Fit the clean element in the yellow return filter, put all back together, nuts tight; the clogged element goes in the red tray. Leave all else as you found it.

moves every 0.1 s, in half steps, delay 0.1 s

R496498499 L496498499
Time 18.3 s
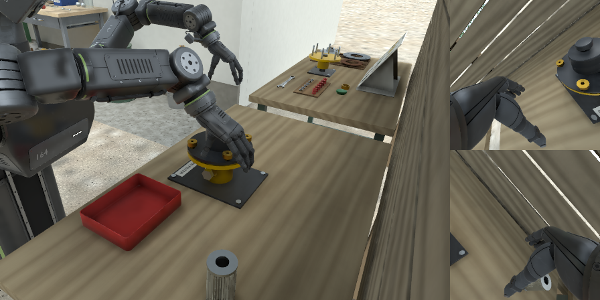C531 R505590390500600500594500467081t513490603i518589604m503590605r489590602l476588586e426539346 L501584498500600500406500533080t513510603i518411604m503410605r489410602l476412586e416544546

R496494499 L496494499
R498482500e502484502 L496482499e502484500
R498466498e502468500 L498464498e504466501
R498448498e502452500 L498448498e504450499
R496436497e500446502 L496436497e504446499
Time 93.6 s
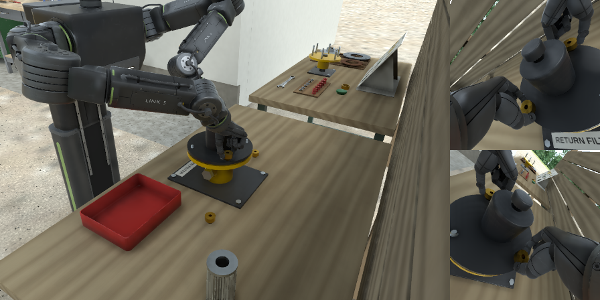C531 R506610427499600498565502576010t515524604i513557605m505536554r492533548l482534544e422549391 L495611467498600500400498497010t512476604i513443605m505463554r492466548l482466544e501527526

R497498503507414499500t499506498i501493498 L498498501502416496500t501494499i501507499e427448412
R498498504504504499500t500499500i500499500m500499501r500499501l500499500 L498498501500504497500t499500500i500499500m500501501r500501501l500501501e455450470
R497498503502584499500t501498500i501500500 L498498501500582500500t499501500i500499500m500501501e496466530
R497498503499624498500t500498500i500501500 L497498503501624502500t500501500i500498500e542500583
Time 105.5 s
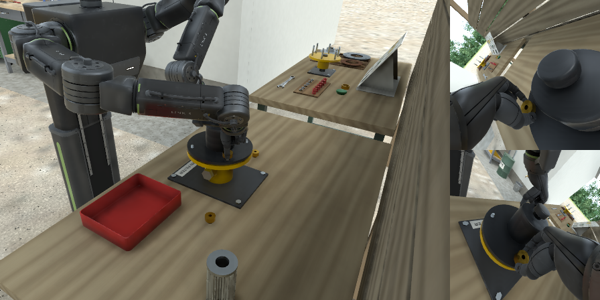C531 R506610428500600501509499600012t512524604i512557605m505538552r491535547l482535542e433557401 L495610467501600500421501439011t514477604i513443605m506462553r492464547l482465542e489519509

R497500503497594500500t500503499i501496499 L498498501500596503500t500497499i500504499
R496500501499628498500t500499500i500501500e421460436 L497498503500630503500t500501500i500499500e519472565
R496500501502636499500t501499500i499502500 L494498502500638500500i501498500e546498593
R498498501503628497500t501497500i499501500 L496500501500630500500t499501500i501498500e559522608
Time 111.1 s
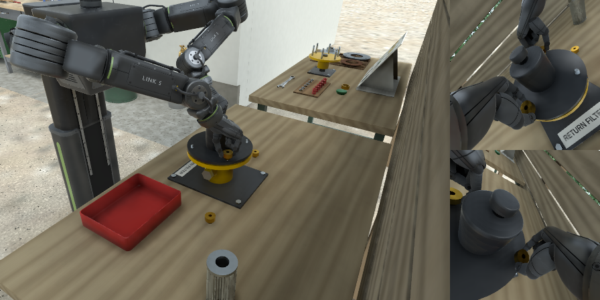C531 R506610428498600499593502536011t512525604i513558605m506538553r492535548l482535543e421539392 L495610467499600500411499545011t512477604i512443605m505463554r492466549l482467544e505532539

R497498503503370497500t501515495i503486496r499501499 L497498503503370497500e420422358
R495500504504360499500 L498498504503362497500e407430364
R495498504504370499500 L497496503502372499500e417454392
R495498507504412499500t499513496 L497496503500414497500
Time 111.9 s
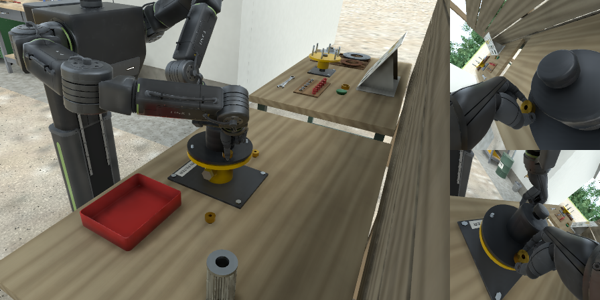C531 R506610427500600502509498600011t512524604i513557605m506538553r491536547l482535542e433557401 L495610467500600500420500440011t513476604i512443605m505463553r492466548l482466543e487516508

R495498504498502501500t502514496i501487497 L497498503500502500500i501508498r500499500
R495500504498534501500t501506499i500494499 L497498503500534500500t500497499i500504499
R496500501496578501500t501500500i501500500e445478452 L500498503500578500500t500500499i500501500r500501500
R496500501497616500500t501499500i501501500 L497498503500616500500t500501500i500499500r500501500e527484562
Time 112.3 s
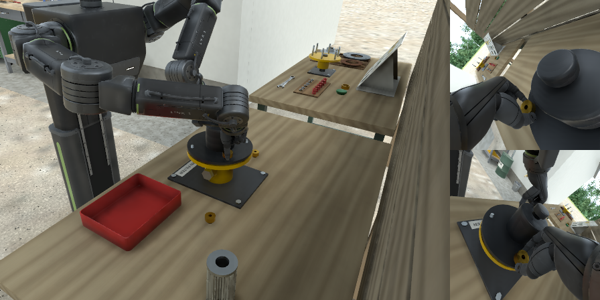C531 R506610428500600501513499599012t511524604i513557605m506538553r491536547l482535542e432557400 L495610467500600500418500443012t513477604i512442605m505463553r492464547l482465543e487516508

R496500501499634498500t500498500i500502500 L497498503500634500500t499501500i500499500e553506592
R498498504502630499500t501498500i500501500e455410475 L497500503498630501500t499502500i500498500e560518607
R500496506503614497500t500498500 L498500501498614501500t499502500i500498500e564536611
R498496504503600497500 L498500501498602501500t500502500e561552614
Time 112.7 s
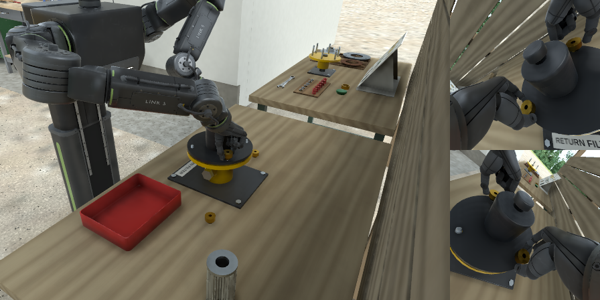C531 R506610427499600498575502566015t512522604i514561605m506538553r491536547l482535542e422547391 L495610467500600501401500511015t513479604i512440606m505463553r492465547l482465543e493515521

R495498504502592499500t500497500i499500500m500499503r500500501l500499502e513412534 L497498503497596500500t500502500m500501504r500501502l501502502e558568619
R494498505502594499500m500499506r500498505l500498504e513466518 L498498504497596500500t500502500m500500505r500501505l500501504e546574621
R497496503500598497500t501497500m500499506r500499504l500499503e515506508 L500498503497596500500m500500505e534568613
R500494500499610496500m500500505 L500500503499606498500m500500505l500500502e522560605
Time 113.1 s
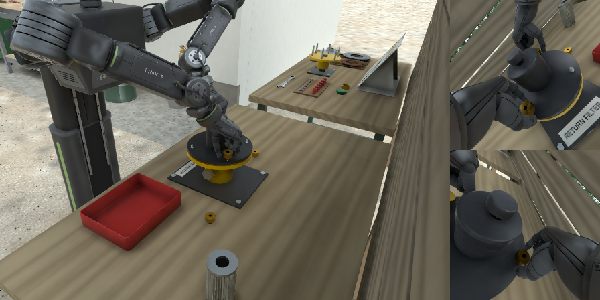C531 R505610428498600500599502515017t512519604i513561605m506537556r491535549l481534544e423532395 L495610467499600501424499564018t513481604i512438606m505463556r492466549l482467544e502524540

R503494497499622496500t501501500i499500500m499500504r500499505l501499505 L500500503500622500500t500499500i501503499m500500505r500500504l500501504e508536580
R501496502499618496500t500505500 L500498503498618501500t500496500i501507499e493486535
R501496502497602497500i500501500 L503494500496602501500i500503500e489468502
R497498503499588498500t500504500m500500501e552502551 L505492496493584501500t500496500i500499500e501504504
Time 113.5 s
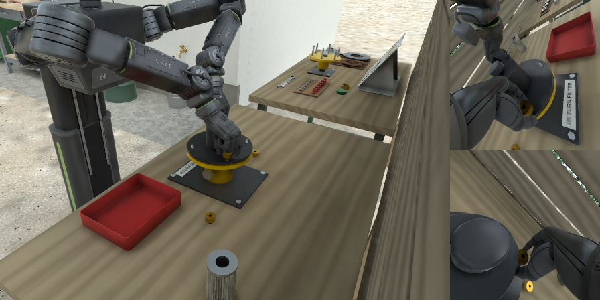C531 R506610428500600501587501450017t513519604i512562605m505537562r491533554l482533549e429533399 L494611468500600503480497598017t513481604i513439605m505463562r492467555l482468549e504530553

R496498501500574500500i501495499e547490555 L503494495494570500500t499501500i500501500e514558519
R497498503500530500500t502508498i501489498m500500498r500501498l500500498 L500496497496528501500t500496499i501506499m500500499e513550521
R500500503498480501500t502513496i501484496m500500497r500500497l501500498 L500498500497480500500t500490498i501512498m500500497r500500498l501499498
R499500498500442500500t502515496i501486497l501500498 L496500501500442500500t501484496i502516496
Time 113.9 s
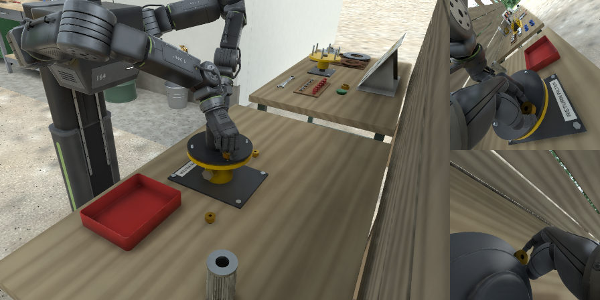C531 R506610428501600500559500419013t512522604i513558605m505536562r491534555l482533550e436532407 L495610467500600501521499598014t513479604i513441605m505463562r492466555l482468550e505533556

R496498498500416500500t502515496i502485497m500500497r500500498l501500498 L492500499502418499500m500500497r500500497
R497498500501392502500r500500498l501500498 L494500500500394500500t502485496i502516495m500500497l500500498e508524491
R498500501501378502500i503486496m500500497r500500498l500500498 L499498498496378498500r500500498
R496500501501378502500r500500498l500500498 L502496499495376497500t506486496m500500497r500500498l500500498
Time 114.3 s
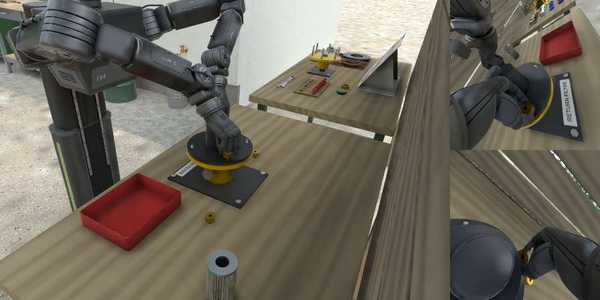C531 R506610428500600500587500451011t513523604i512557605m505536558r492534552l483533547e429532401 L495610467500600503479497598010t510476604i513443605m505463558r492466552l482467547e505531555

R496500501502384499500 L499496498496382498500r500500498l500500498e507522425
R498500501503392497500m500500498r500500498l500501498e473542468 L497498500499388498500e496488403
R500500500502396496500 L497498500500394497500m500500498r500500498l500499498e480456385
R500500500503396497500 L497498500502394499500e463436374
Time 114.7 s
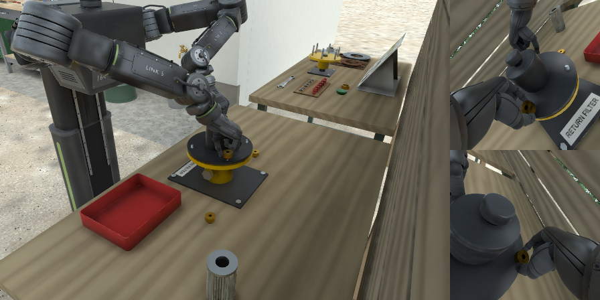C531 R506610428498600499598502519011t511524604i513558605m505536556r492533550l482533545e422534394 L495610467499600500421499561011t512477604i513444605m505463556r492467550l482467545e506535545

R497500500502384499500m500501498r500501499l500501499 L497498500502386499500e441418364
R497500503503372500500 L497498503502372499500m500499498r499499499l500499499e421418357
R497500503506362500500 L497498503503362497500e406426360
R495500504507372499500t501511497i501488497r500501499 L497498503503374497500t503489497i501512497e412448383
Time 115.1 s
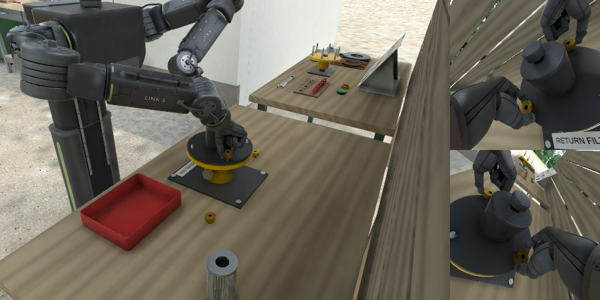C531 R506610427499600497566503575011t512524604i514557605m505537553r492534549l482534544e423549392 L495610467499600499400499499011t512476604i513443605m505463554r492466549l482466544e498523523

R495500504507448499500t500503499i500496499r500500499 L497498500502450499500t500496499i500504499m500501501r501500500
R495500504503538500500t500499500i500499500m500500501r500499500 L498498501502538499500t499500500i500499500r501501501l500501501
R495500504498604501500t500498500i500501500r500499501e438462453 L497498503500604500500t499501500i500499500e526488557
R495498504500630500500t500498500i500501500 L495498504500628500500t500502500i501498500e550506592
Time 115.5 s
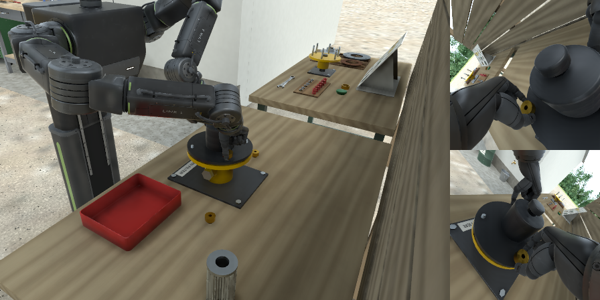C531 R506610427500600500533500594012t512523604i513559605m505537553r492534548l482534543e428555396 L495610466500600500408500461012t512478604i512442605m505463553r492466548l482465543e488515511

R497496505503624497500t500497500i500501500e464402483 L495498504500624500500t499502500i500498500e560524607
R498496507505612496500 L497498503500612500500e564544614
R497496505503600497500i501500500e509394529 L498498504500602500500t499502500i500499500m500500501e562560618
R495498504503598500500t500497500i500499500m500499503r500500503l500500502e512440524 L498500504497600500500t500502500m500500504r500500502l500500501e556572626
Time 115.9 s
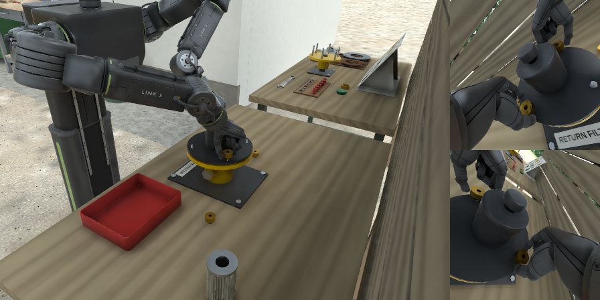C531 R506610427499600499587501549016t512521604i513561605m505538554r492534549l482534543e421541392 L495610466500600501405499531016t512480604i513440605m505463554r492467549l482466544e496517527

R495498504502600499500i499500500m500500505l500499503e512494511 L498500504497602500500m500500505r499500505e545578625
R498496501500610497500m500500505r500499503l500499502 L500500503499608498500t501502500m500500505r499499504l501502503e530572614
R502496499499622496500m500500504r500500502l500500501 L500500503500622500500m500500504r499500503l501502503e515554598
R502494499499626496500t501504501m500499504r500501504l501499504 L500500503498626501500t501495500i500504500m500500504r500500503l501501504
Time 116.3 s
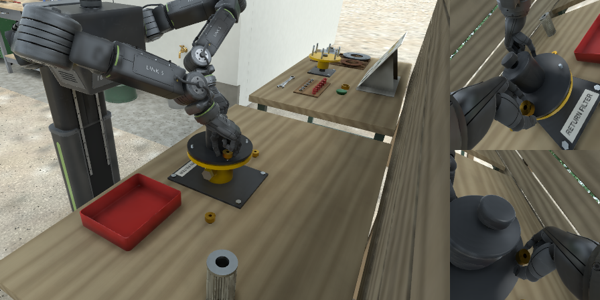C531 R505610428498600500600502492019t512518604i513562606m505537558r492533552l482534546e423534395 L495610467499600501439499580018t512482604i513439605m505463559r492467553l482467546e504528547

R501496502499612496500 L501496502496610501500t500495500r500500502
R498496501499594498500m500500502e556500552 L505494496494590500500i499500500l500499502e495484504
R497498500499580498500t500502500i500497500 L503494495494578500500t500499500i500502500e510540515
R497498500500546500500t501507498i501491499m500501499r500500499l500500499 L502496496496546501500t501495499i501507499m500500499r500500499l500499500e515560524
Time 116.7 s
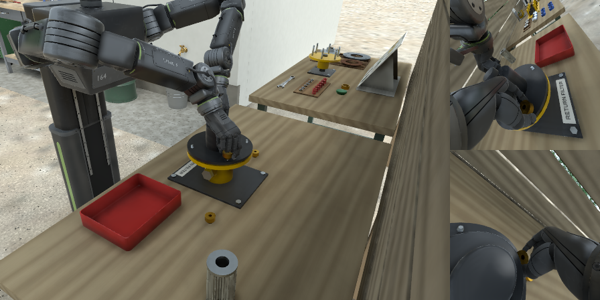C531 R506610428500600500573500432015t512521605i513562605m505536562r492534555l482533550e432535402 L495610467500600502502498600014t513478604i513440606m505463562r492467556l482467549e504527553

R500500503498494501500t502513496i502486497m500500497r500500497l500500498 L500498500497494500500t501488497i502513497m500500497r500500497l500500498e507532515
R498500501498448501500t502516495i502485496 L497498503500448500500t501484495i502515495e503520513
R497498500500414500500m500500497l501500498e455492457 L493500501500414500500t500488497i501512497m500500497l501500498e506540513
R497498500501388502500t503517495i502485495m500500497r500500498l501501498 L496498498499388498500t501486496i501515496m500500497r500500498l501500498
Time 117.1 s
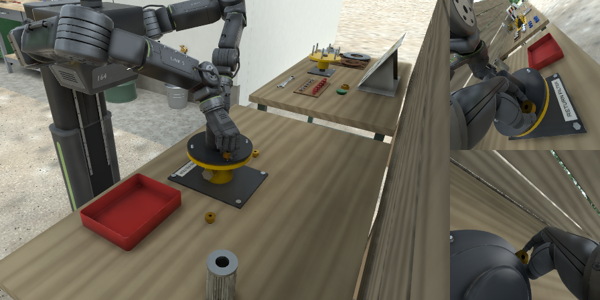C531 R506610428500600499568499427012t511523604i513557605m505536560r492534553l482533548e433534404 L495610467500600501509499600011t513477604i513443605m505463560r492466553l482467548e505534556

R498498501501376502500t502511497i501490497r500500498e441498450 L500496497496374498500t504485496i502516495r500500498
R497500503501376502500t502513497i501488497m500500497r500500498l500500498 L502496499495374497500t505486496m500500497r500500498l500500498
R497498503502384499500t502515496i502485496r500500498l500500498 L499496498495382497500r500500498l500500498e505504417
R498498501503392497500i503483496m500500498r500500498 L497496500497390497500m500500497r500500498e495468396
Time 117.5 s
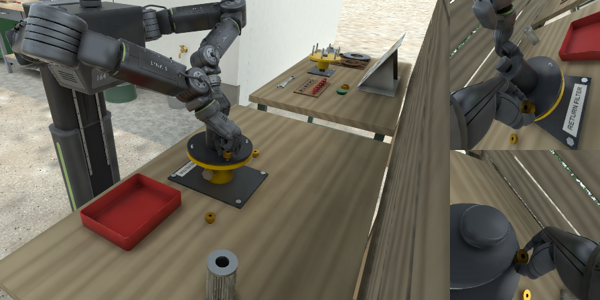C531 R506610428498600500599502486011t512524604i512558605m505537557r492534551l483533546e424534395 L495610467499600501445498583011t512477604i513443605m506463557r492467551l483467546e507541554

R501498502502398496500m500500498r500500498l500501498 L497496500500396497500e482438381
R500498503503400497500i503482495r500501498 L498498501502398499500i502515496r500499498l500499498e469426379
R497498503502388499500 L498498501502388499500m500499499e448410366
R495500504503374500500t503516495i503485495m500501499l500501499 L498498501503376497500e427408357
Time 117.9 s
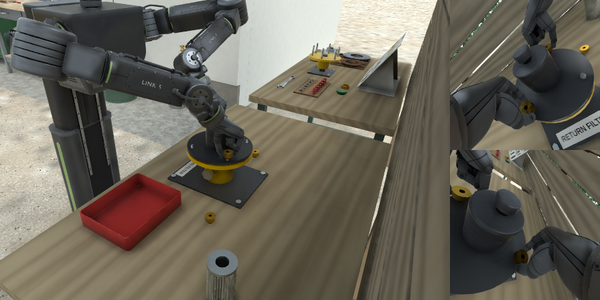C531 R506610427499600499589501546011t512523604i513557605m505537554r492534549l482534544e420540391 L495610467499600500406499535011t513477604i513443605m506463554r492467549l482467544e505534536

R495500504503362500500 L500496503503364497500e415420362
R494498505504362499500t502515495r499501499 L498496504503364497500e417442379
R494498505504398499500 L497496503500398497500m500500499r500499499l500499500
R492498507503444500500 Le467488455
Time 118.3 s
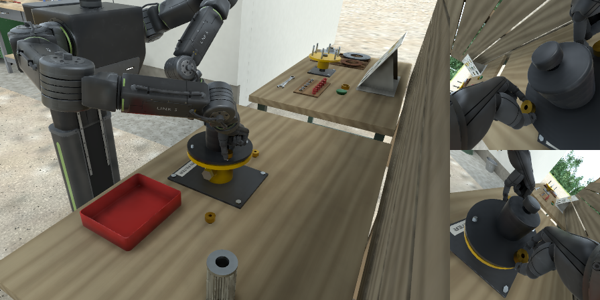C531 R506610427500600499533501594011t512525604i513559605m505538553r492535548l482535543e429555396 L495610467499600500408499461011t513477604i513443605m506462553r492466548l482466543e493520514

R492498507500478500500
hold
Lr499499499
Rt505516496
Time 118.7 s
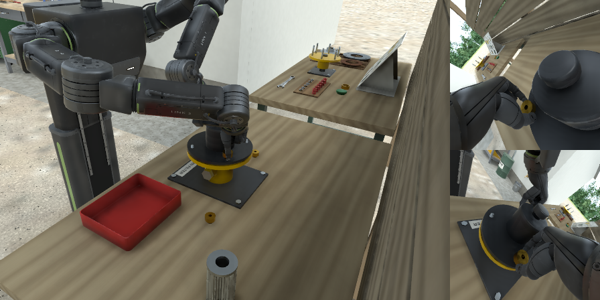C531 R506610428500600501509499600012t510523604i513557605m505538553r491536547l482535543e433557401 L495610467500600499420500440011t513477604i513443605m506462552r492465547l482465543e489518509

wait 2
L495498504
Rt506516495i501485496
L497498505500498500500
hold
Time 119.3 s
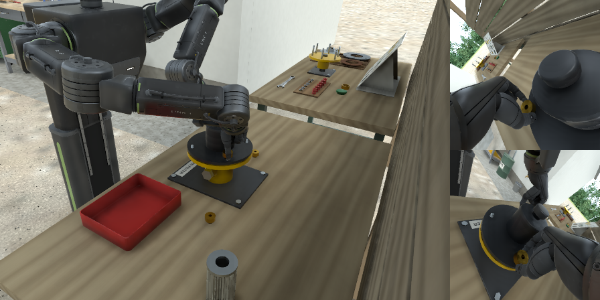C531 R506610428500600501509499600012t510523604i513557605m505538553r491536547l482535543e433557401 L495610467500600500420500440011t514477604i513443605m506462552r491464547l482465543e489518509

hold
R495498504500500500500
L497498503
hold
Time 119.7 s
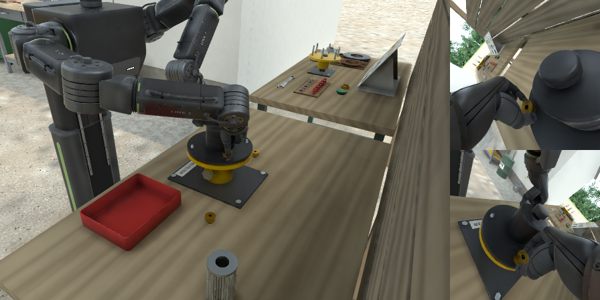C531 R506610428500600502509498600012t510523604i512557605m505538553r491536547l482535543e433557401 L495610467500600500420500440011t515477604i513444605m506462552r491464547l482465543e489518509

Lt500485495
R494498502497502500500t506515496i502487496 L497498503500502500500t500486496i502514496
R494498502496534501500t503507499i501494499 L497498503500534500500t500494499i501506499e494484505
R494500502495580504500t499500500i500501500 L497498503500578500500t500501500i500499500
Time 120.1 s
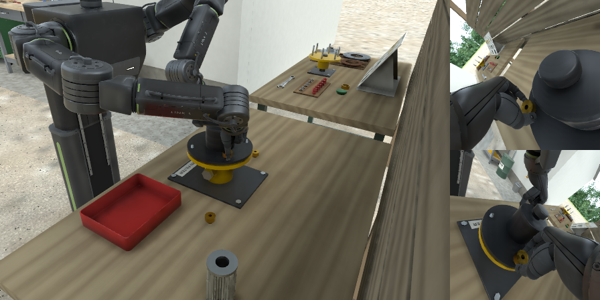C531 R506610428501600502510498600012t511523604i512557605m505538553r491536547l482535543e433557401 L495610467500600500419500441011t514477604i513443605m506462552r491464547l482465543e489518509

R493500501497616503500t499499500i500501500e428462441 L495498504500616500500t500501500e516476555
R496500501498634501500t500499500i500502500 L497498503500634500500t500501500i500498500e543498587
R497498503500630497500t501498500i500501500 L497498503500628500500t500502500i500498500e551510599
R498498504502614496500t501497500i500501500e483390504 L500498503500612500500t499503500e557530606
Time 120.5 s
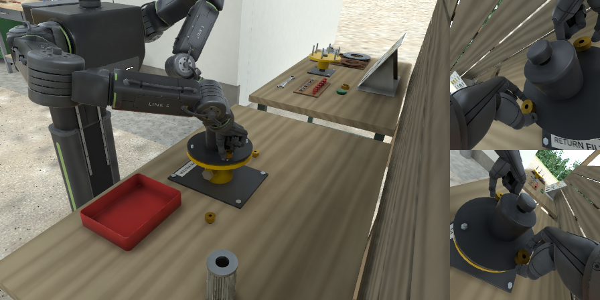C531 R506610427499600499568502573015t510522604i512561605m505538553r491536547l482535543e424551392 L495610467500600501400500502015t515479604i513440606m506462552r491464547l482465543e491514517

R497498505502600496500t500497500i500501500 L498498501499600498500i500499500e558546614
R494496502502594499500t500497500i500501500m500500502r500500501l500500501e515414532 L498498501497594500500t499502500m500500502r500501501l500500501e555566619
R495496504503596500500t501498500m500500505l500499503e512472516 L498498504497596500500t499502500m500501505r501502503l500500502e548574623
R497496503502600499500t502499500m500499506r500498505 L501500504498598501500r500501505l500500503e534570616
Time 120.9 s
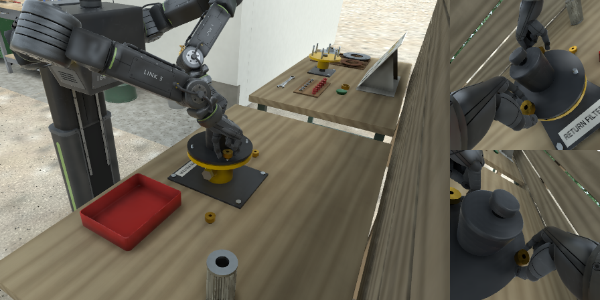C531 R505610428499600499598502521019t510518604i512561605m505537554r491536548l482535543e422532395 L495609467500600501419499559018t514481604i513439606m506463553r491465547l482465543e500521535

R500496500499612496500m500499506r500499504l500498505 L500500503500610500500m500501504l500500501e522562605
R502496499499624496500t502502500m500499505r500499506l501499505 L500500503500622500500t499499500i500502500m500500506r500500506l501502505e507534576
R501496502499620496500t501505500 L500498503498618501500t499495500i500506500
R501496502497606497500 L503496500496602501500i500501500e495488512
